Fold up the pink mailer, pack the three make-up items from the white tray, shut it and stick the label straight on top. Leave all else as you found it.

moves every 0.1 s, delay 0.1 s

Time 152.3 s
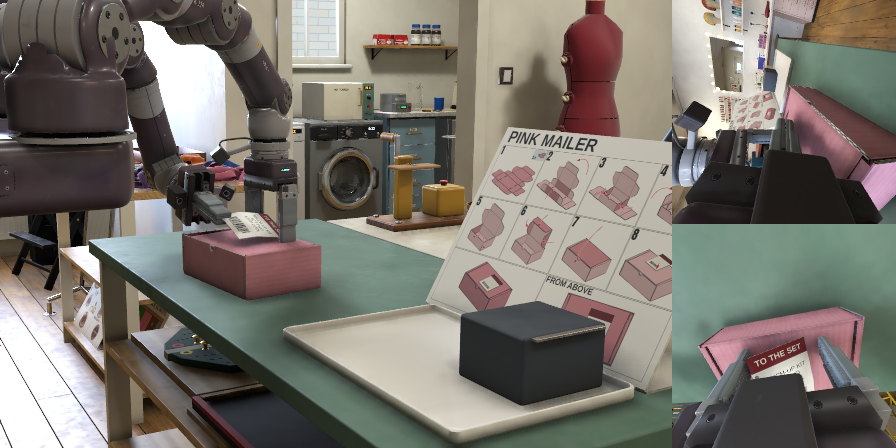C510 R472569606500600500559500419094e454477548 L454560599556524421486597520000e407486612

R498470496 L499492497503500502500
R497469494 L499491494507500504500
R497469491 L500492492509500506500
R496471489 L501494491508500506500
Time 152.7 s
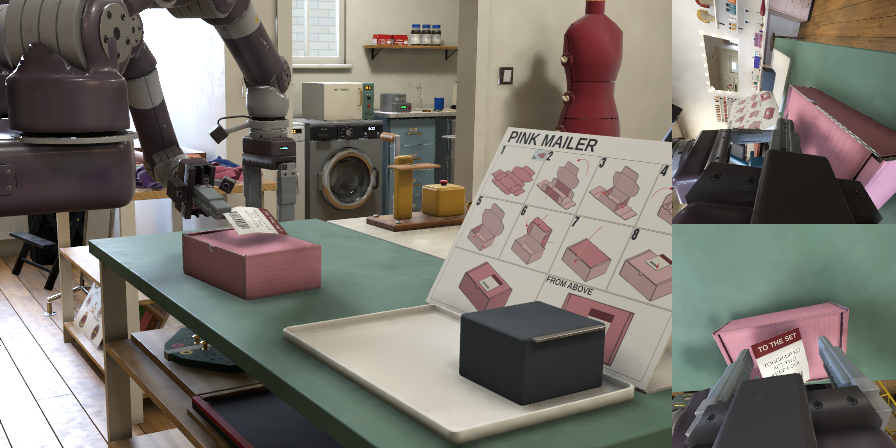C510 R471557605500600500559500419094e453465546 L454557598555532423482595526000e406478609

R494474486 L501496490508500506500
R493477485 L500497491508500505500
R495486489 L500498494505500503500
hold
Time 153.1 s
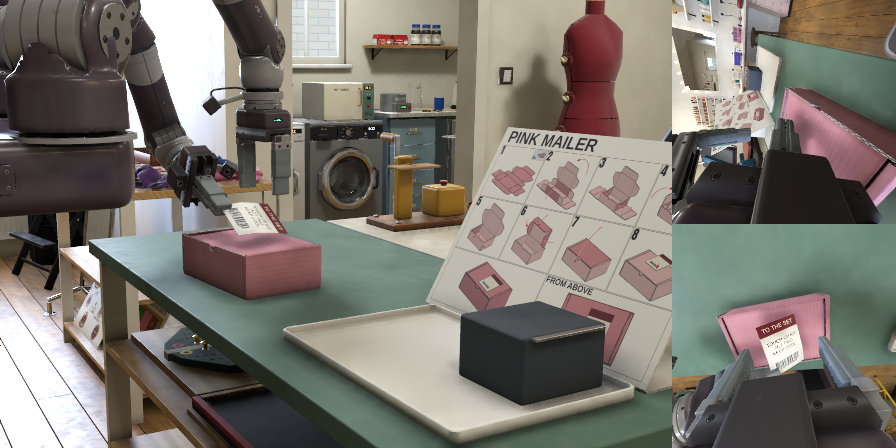C510 R469546600500600500559500419094e451455541 L454556594552545427474589537000e407471604

R500499499 L500499499
hold
hold
hold
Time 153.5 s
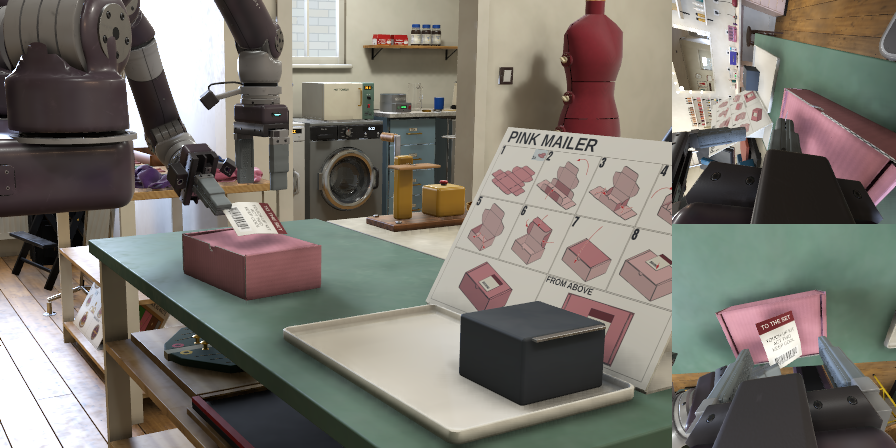C510 R469546599500600500559500419094e451455541 L454556594552545428474589537000e407470604

R499498498
L499498498
hold
hold
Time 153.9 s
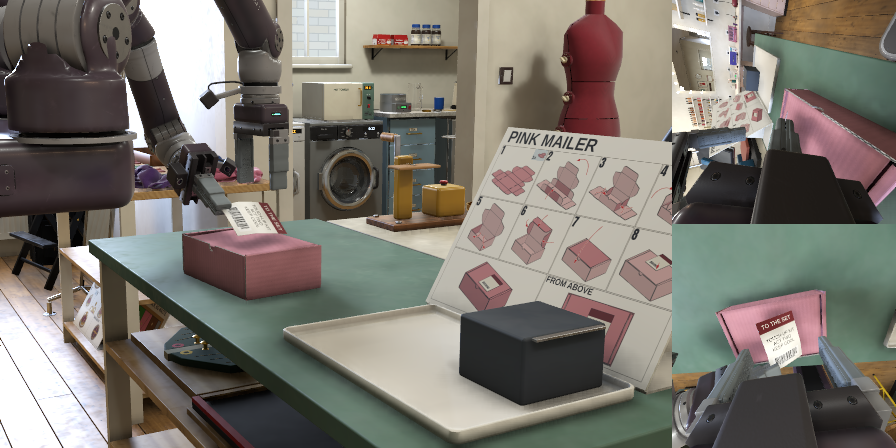C510 R469546599500600500559500419094e451455541 L454555594552545428474589537000e407470604

hold
R501508499500500500460 L500508498
R504518501500500500460 L501517498
R505523502500500500460 L501518499
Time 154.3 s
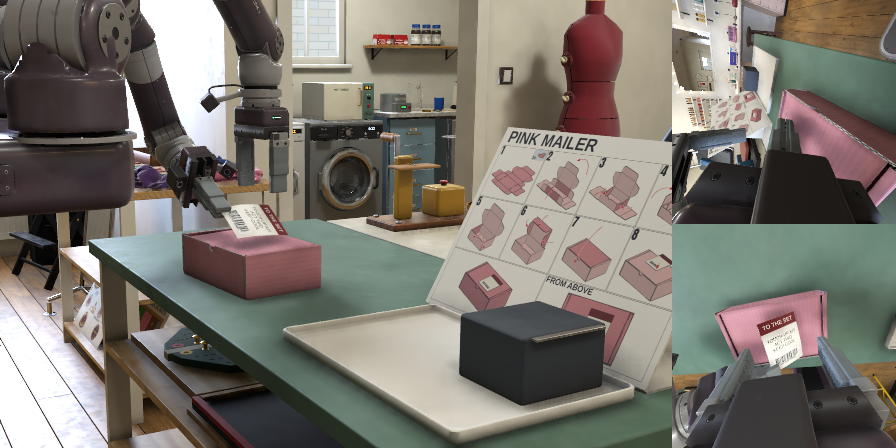C510 R470550600500600500559500419060e452458543 L454559594552545427474589537000e408473605

R505522502500499500476 L500514499
R505522501 L499511499
R505521501 L499508498
R502520500 L500504498
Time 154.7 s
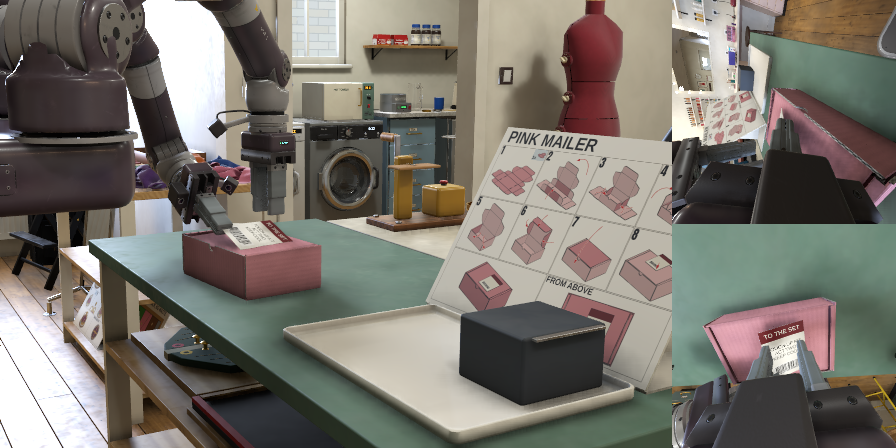C510 R472560601500600499560499420036e454466545 L454564594552545427474589537000e408478606

R500519499
R500517498
R500514498 L499499499
R500510499
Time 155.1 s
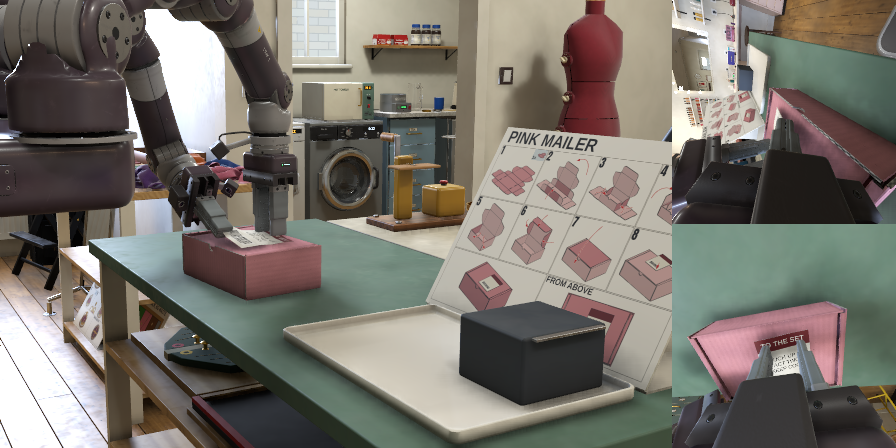C510 R472568601500600499560499420036e454472547 L454565594552545428474589537000e408478607

R499508498
hold
R499504498
hold
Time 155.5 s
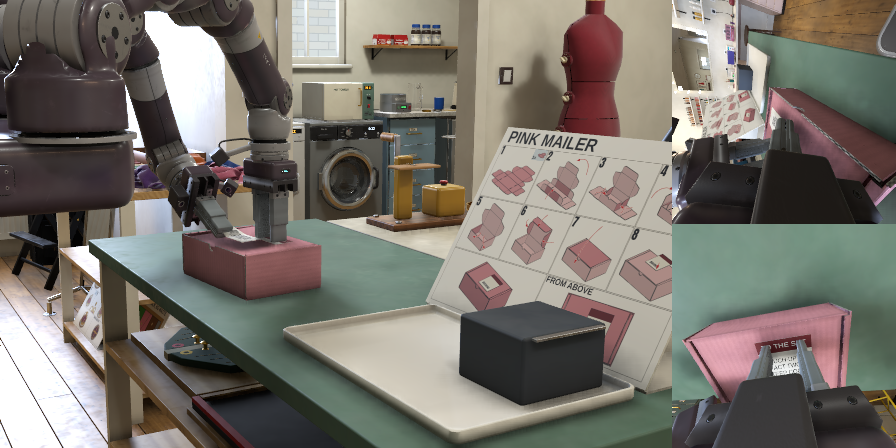C510 R472569601500600500560500420036e454472547 L454565594552545428474589537000e408478607

hold
R499503498 L499497498500500500514
L499495498
R500502498
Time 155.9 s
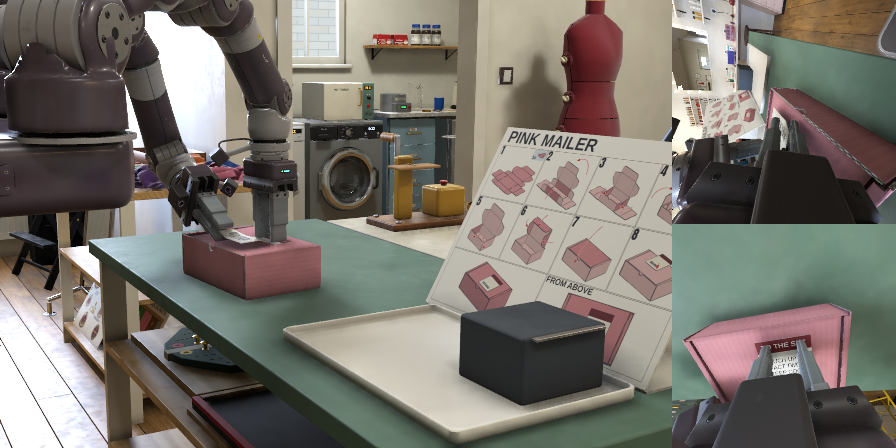C510 R472569601500600500560500420036e454472547 L455564594552545428474589537014e408477606

L498497500
L495493506
L490489511
R500502497500500500500 L488487513
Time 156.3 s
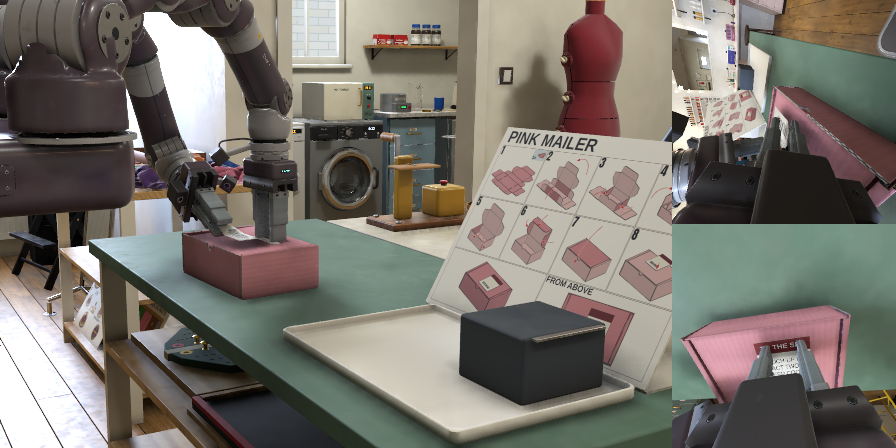C510 R472569602500600500560500420036e454472547 L453562596552545428474589537014e407476607

R500501497 L488487513
R499493496 L492488510
R496485494 L495490506
R488486490 L496491504
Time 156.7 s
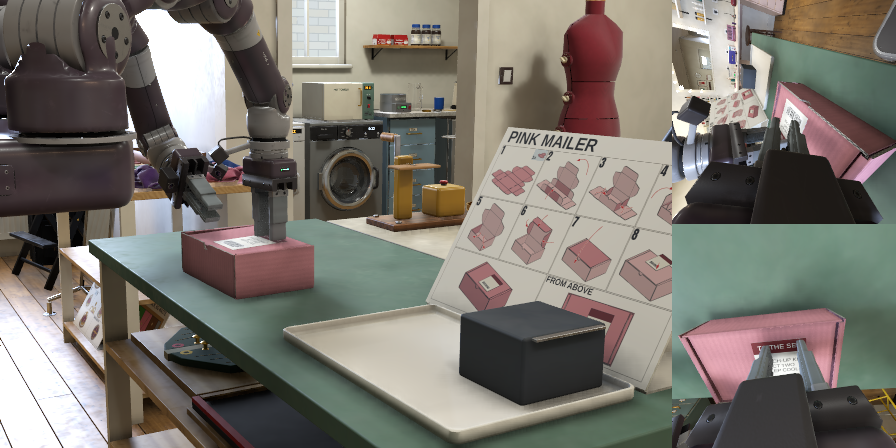C510 R472566601500600500560500420036e454469546 L449557601552545428474589537014e404473608

R481495485 L495491504
R485505488 L494491505
R492511494 L495492505
R498511498 L498495502
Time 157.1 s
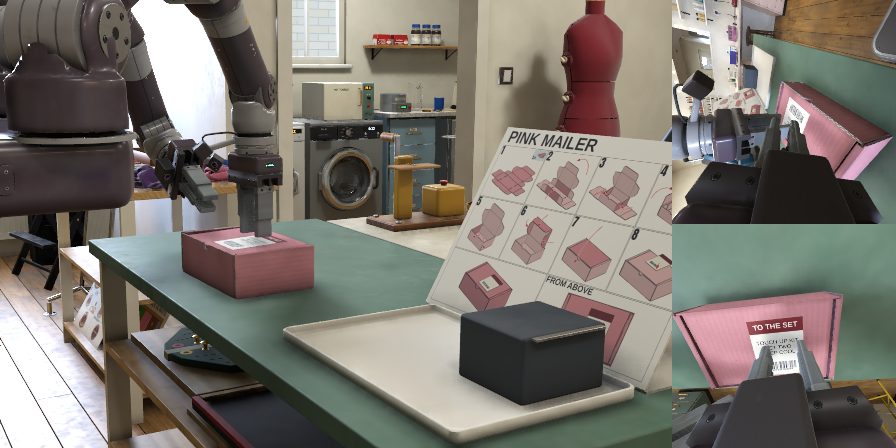C510 R466567597500600500560500420036e451466545 L447554604553545428474589537014e402471609

R500508499
hold
R499501497
R498493497
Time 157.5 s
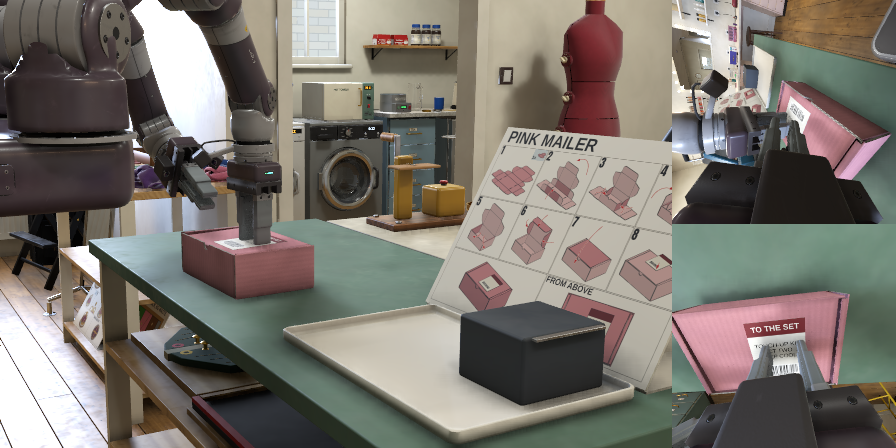C510 R466569597500600500560500420036e451467545 L447553604552545428474589537014e402471609

R496485495
R488486490 L499499499
R481495485
R485504488
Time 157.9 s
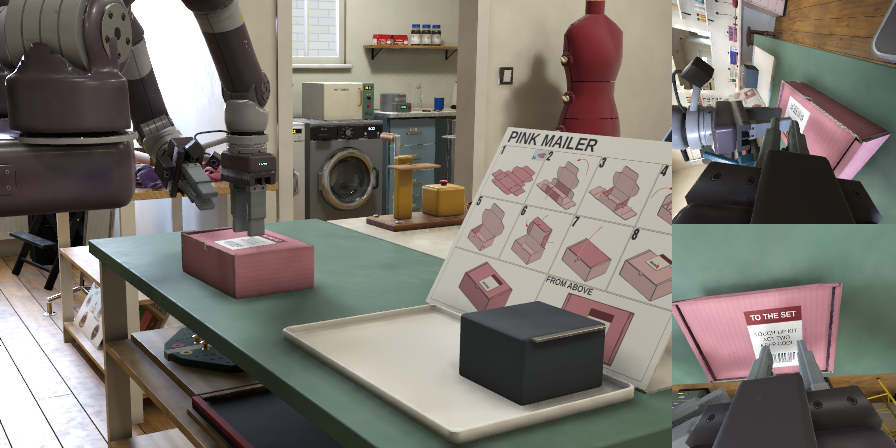C510 R461565593500600500560500420036e448461543 L447554604552545428474589537014e402471609

R493510494
R498511497
R499508498
R499504498
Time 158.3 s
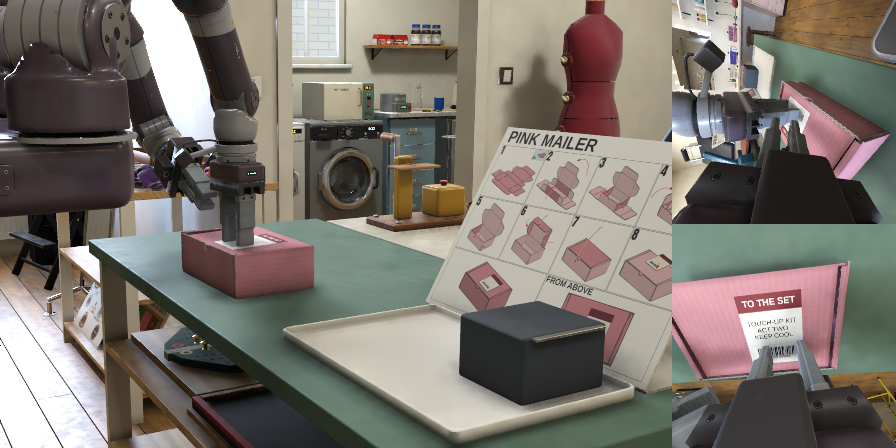C510 R460569592500600500560500420036e448463544 L447554604552545428474589537014e402471609

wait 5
L500499499
hold
hold
R500483498 L496478503500500500511
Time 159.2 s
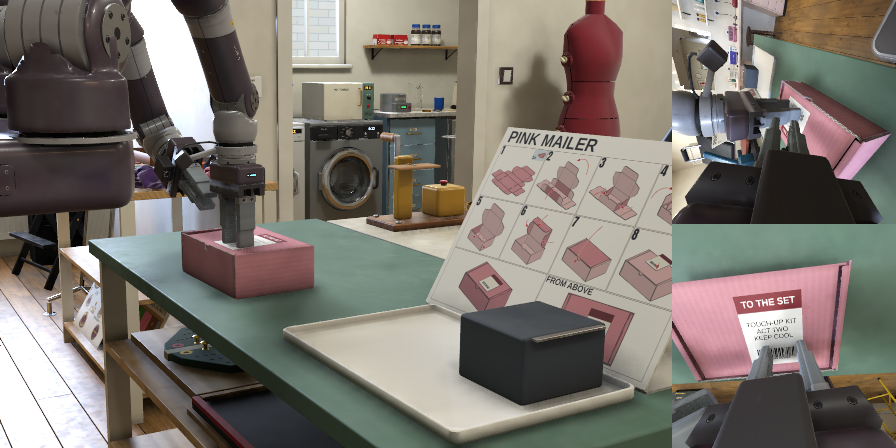C510 R460569592500600500560500420036e448463544 L447554604552545428474589537014e402471609

R501464497500500500526 L491459509500500500540
R502453495500500500500 L481459519500500501540
R503453493500500500540 L475471525500500500526
R506455492500500500532 L482485519
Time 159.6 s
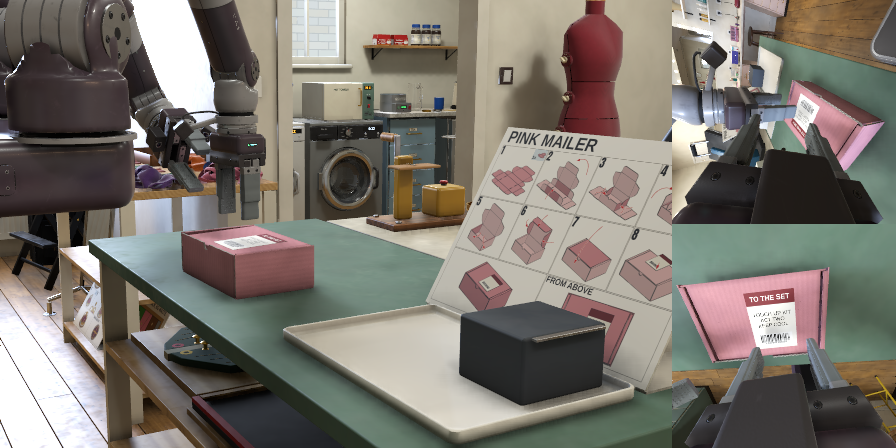C510 R461552590501600501560500420085e447451538 L440539612553546428473589537080e397462609

R508459491
R507474492499500501500
R503490495 L500499497
hold
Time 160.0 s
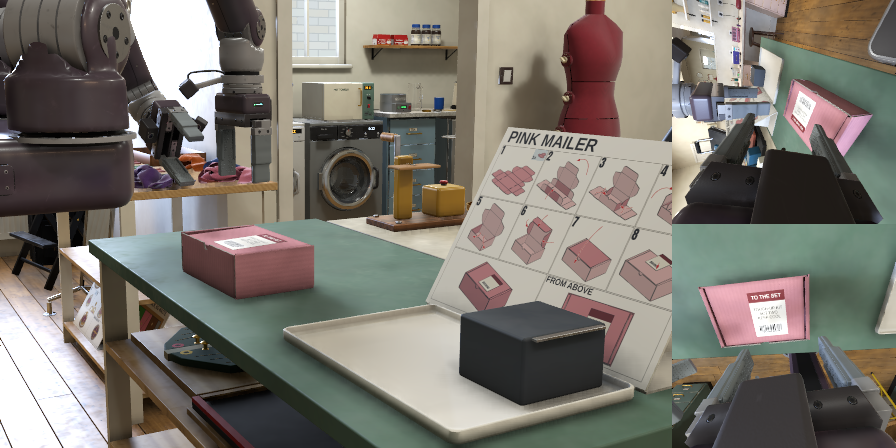C510 R463541588500600500560500420094e447444533 L439538614553545428474589537080e396462610

hold
hold
hold
hold
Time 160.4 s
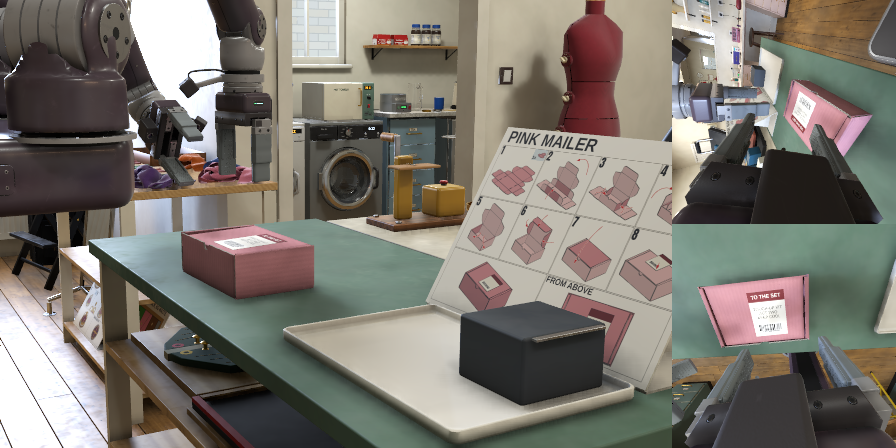C510 R463541588500600500560500420094e447444534 L438538614553545428474589537080e396462610

hold
hold
hold
hold
hold
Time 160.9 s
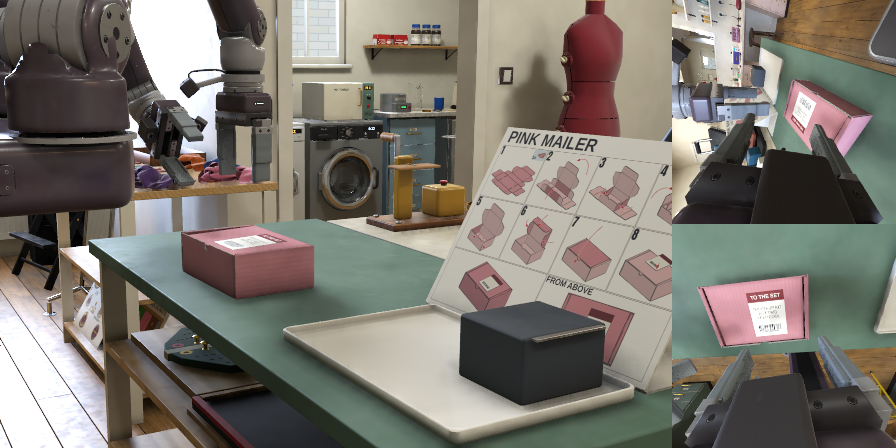C510 R463541588500600500560500420094e447444534 L439538614553545428474589537080e396462610

hold
hold
hold
hold
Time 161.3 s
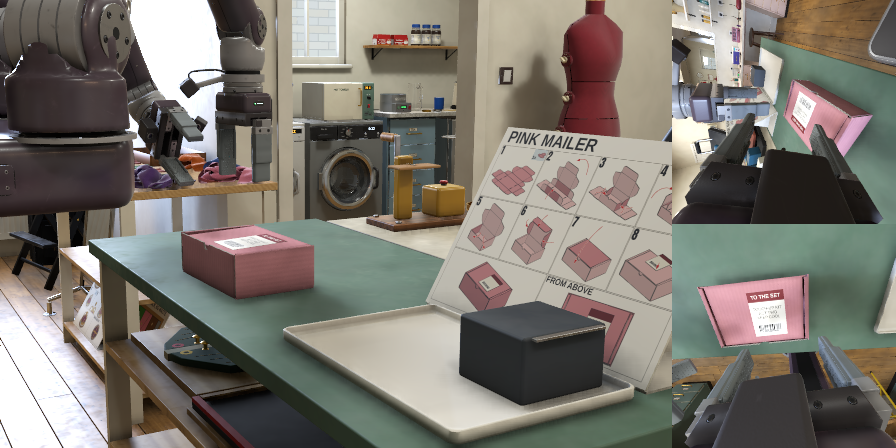C510 R463541588500600500560500420094e447444534 L439538614553545428474589537080e396462610

done
